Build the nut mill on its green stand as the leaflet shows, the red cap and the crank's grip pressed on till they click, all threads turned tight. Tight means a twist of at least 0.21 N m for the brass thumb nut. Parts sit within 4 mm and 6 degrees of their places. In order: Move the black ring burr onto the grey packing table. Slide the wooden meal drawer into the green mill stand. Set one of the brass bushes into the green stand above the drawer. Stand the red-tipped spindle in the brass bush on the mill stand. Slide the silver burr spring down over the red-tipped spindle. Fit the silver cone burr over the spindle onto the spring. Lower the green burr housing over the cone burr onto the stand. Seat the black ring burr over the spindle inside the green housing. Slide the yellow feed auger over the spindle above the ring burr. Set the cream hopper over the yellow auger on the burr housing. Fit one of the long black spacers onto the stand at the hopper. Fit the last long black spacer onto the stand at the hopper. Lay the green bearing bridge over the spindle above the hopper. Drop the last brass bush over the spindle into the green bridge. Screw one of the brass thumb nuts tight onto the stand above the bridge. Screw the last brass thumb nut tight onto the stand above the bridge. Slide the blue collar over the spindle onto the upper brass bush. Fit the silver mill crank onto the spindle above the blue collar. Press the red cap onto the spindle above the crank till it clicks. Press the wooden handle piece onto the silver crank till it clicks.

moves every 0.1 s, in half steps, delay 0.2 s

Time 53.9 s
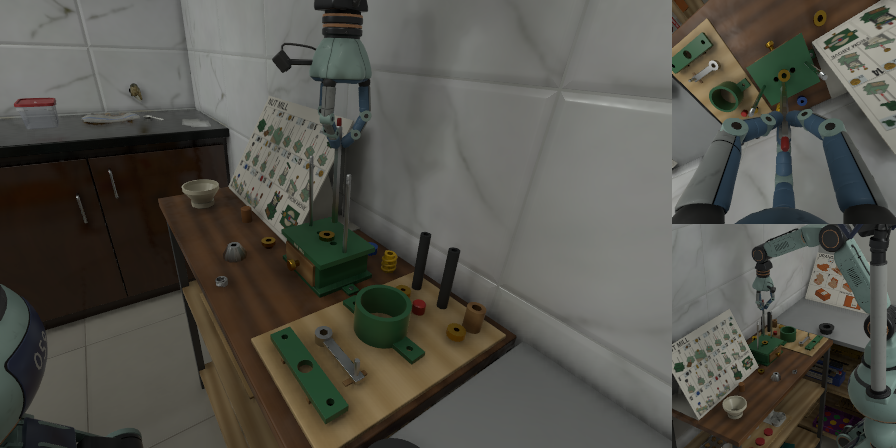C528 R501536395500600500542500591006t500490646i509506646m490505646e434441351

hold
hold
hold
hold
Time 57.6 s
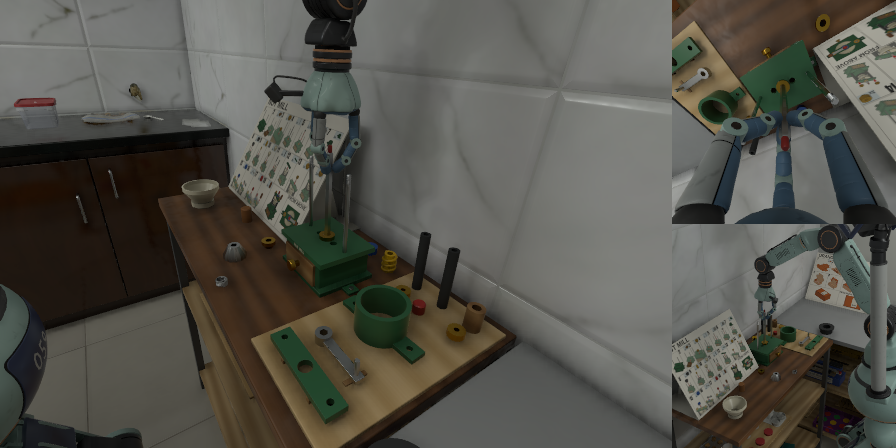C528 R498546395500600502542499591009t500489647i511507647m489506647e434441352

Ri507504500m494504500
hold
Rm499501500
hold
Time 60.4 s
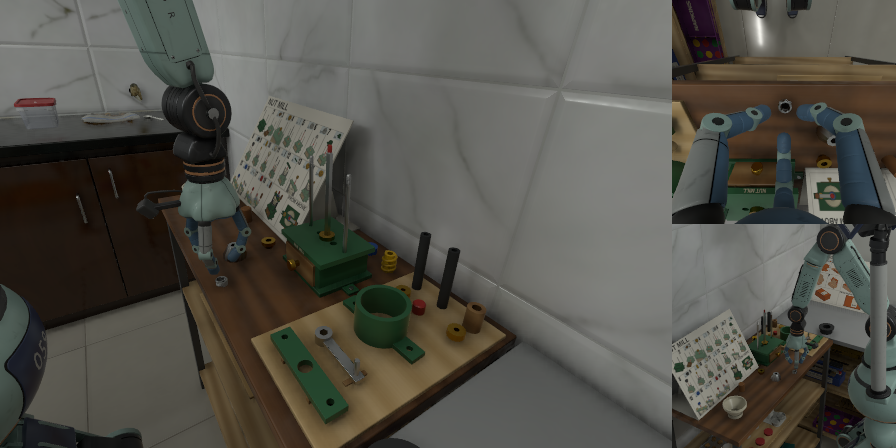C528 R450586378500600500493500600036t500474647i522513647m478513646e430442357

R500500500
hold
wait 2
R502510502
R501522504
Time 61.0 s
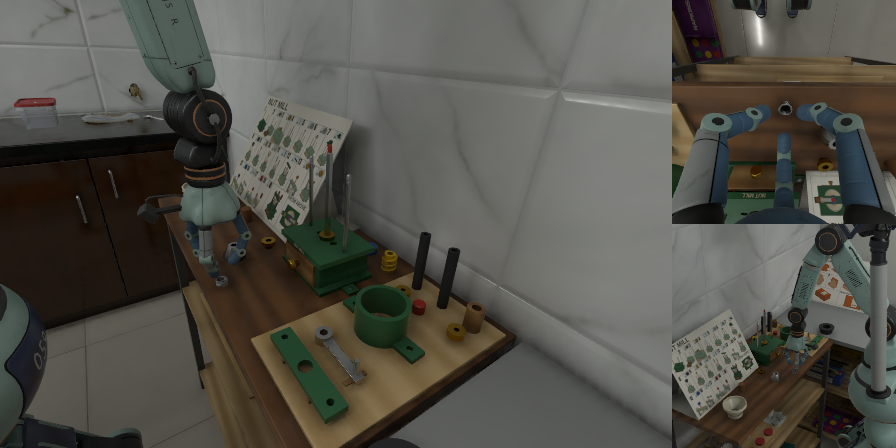C528 R450587378500600500493500600036t500474647i522513647m478513646e430442357

R501530504
R502534502
R502530500
R500522500t500505500i495498500m504498500
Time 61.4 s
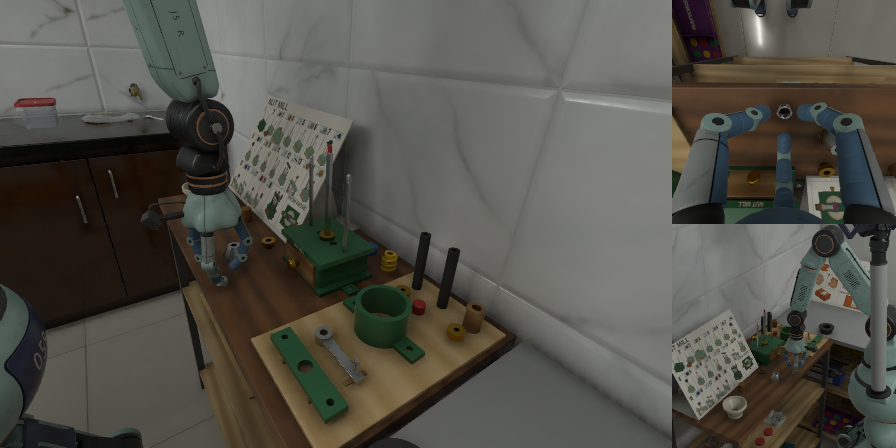C528 R450592379500600500493500600036t500474647i522513647m478513646e434446361

R500512500
Rt500505500i495498500m504498500
Rt500505500i495497500m504498500
Rt500505500i496497500m504498500
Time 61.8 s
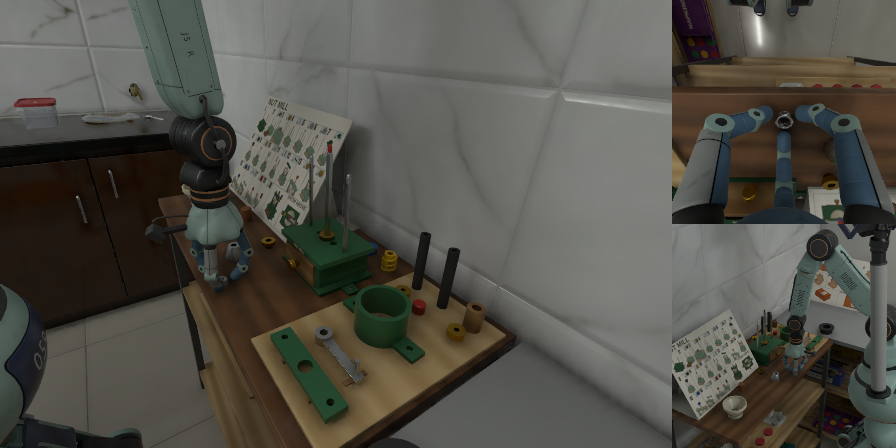C528 R451596379500600500493500600028t500478647i519511647m481511646e436449363

Rt500505500i495497500m504498500
Rt500505500i495497500m504497500
Rt500502499i497498498m502498499
Rt500506497i492495495m508495496
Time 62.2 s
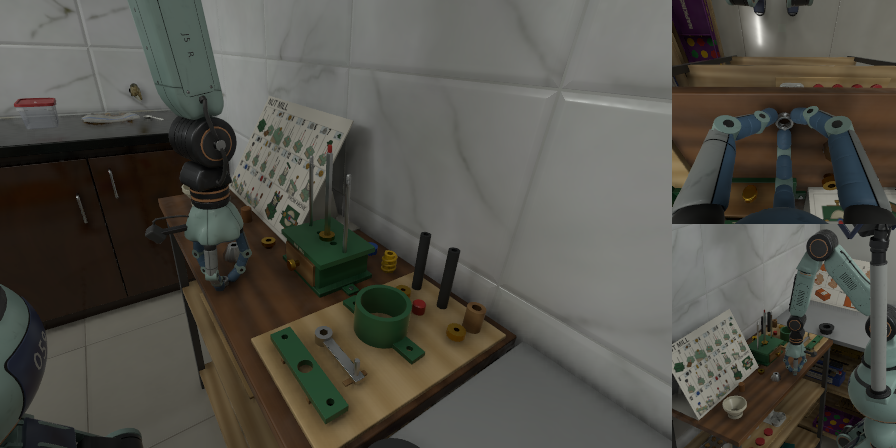C528 R451596379500600500493500600019t500483647i515509647m484509647e436449363

Rt500510495i487492492m513493493
Rt500511494i487492492m514493492
hold
Rt500510495
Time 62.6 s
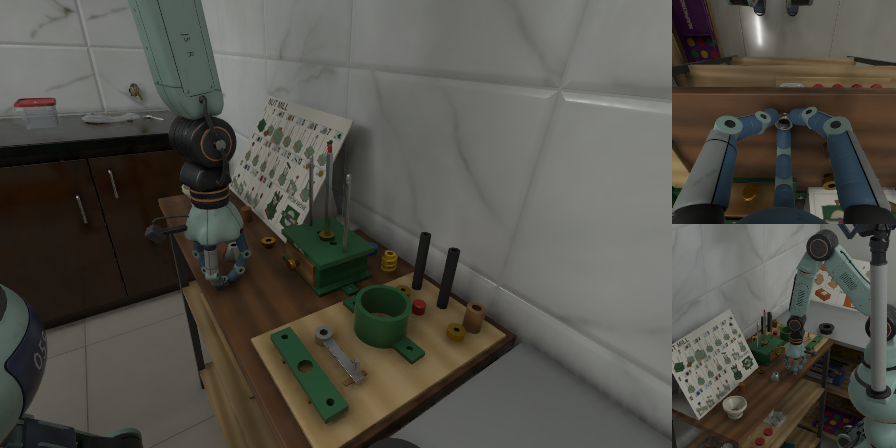C528 R451596379500600500493500600016t500484647i513508646m485508646e436449363

hold
hold
R500482500
R506460501
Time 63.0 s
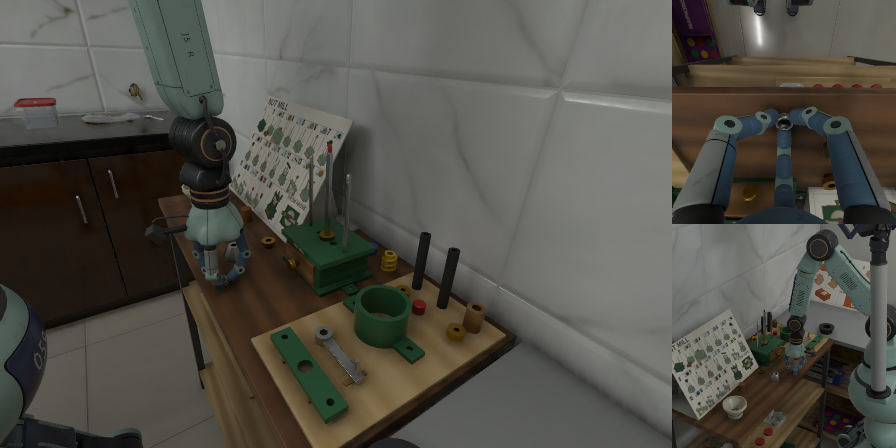C528 R451596379500600500493500600016t500485646i513508646m486508646e436449363

R521436508
R538418514
R551408520
R555404521
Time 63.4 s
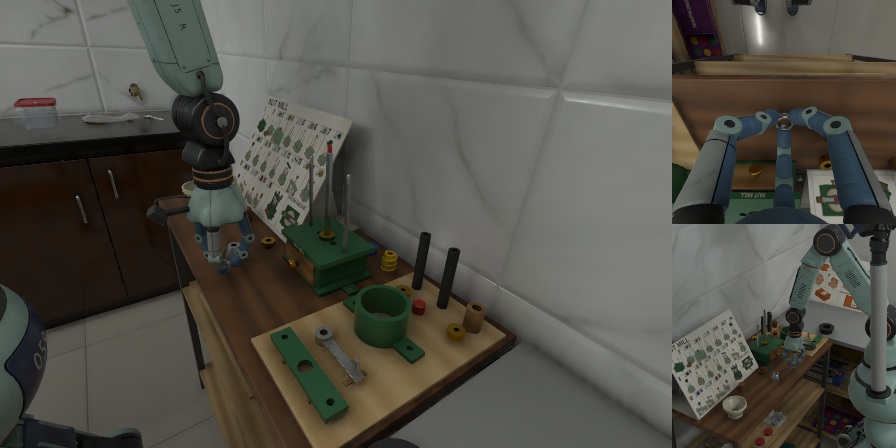C528 R455583380500600500493500600016t500485646i513508646m486508646e430441356

R557402521500500500500
R557404521
R559406522
R559404522
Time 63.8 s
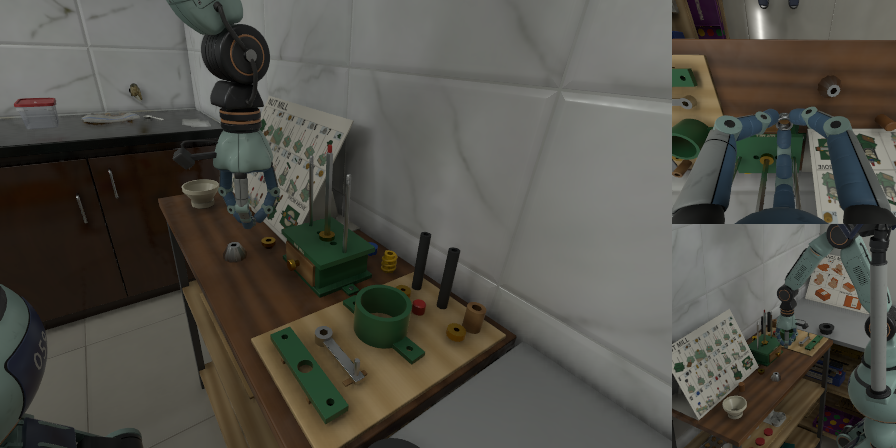C528 R467562384500600500493500600016t500485646i513508646m486508646e423434348

R557404521
R557404521
R559410522
R559420522
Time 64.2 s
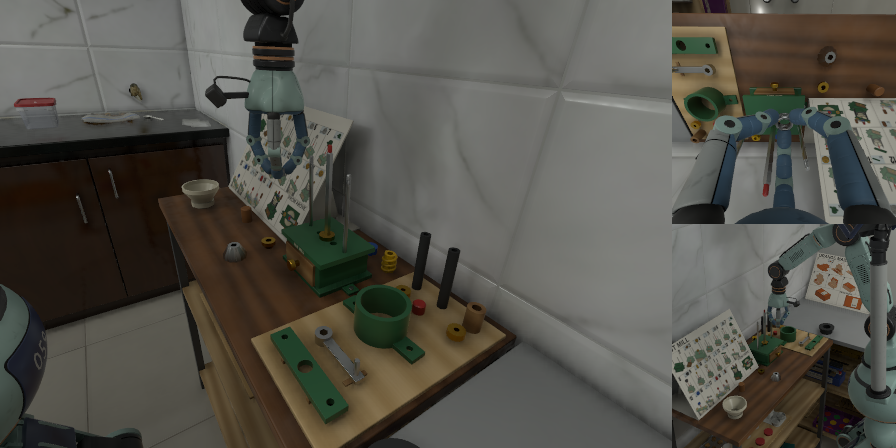C528 R480540389500600500493500600016t500485646i513508646m486508646e421432345

R568448526
R574480527
R561502522
R542508516
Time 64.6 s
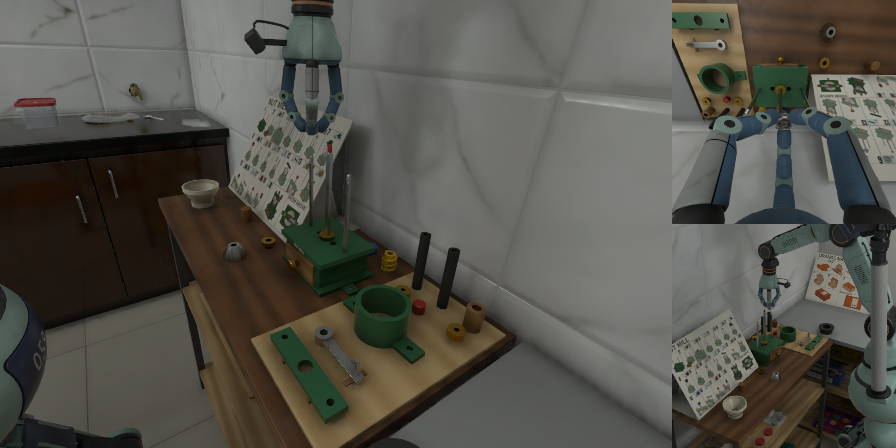C528 R494528394500600500493500600016t500485646i513508646m486508646e427436348

R519506508
hold
hold
hold
